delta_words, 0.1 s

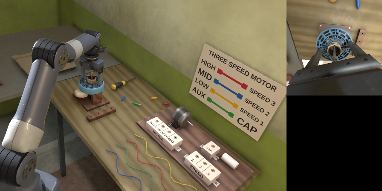R -158 736 1076, 2 100 2, 88 -1 -48, 91. Base. Camera 869, 9 60 80, 99 -14 0

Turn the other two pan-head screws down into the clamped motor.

R right 0 ccw 23
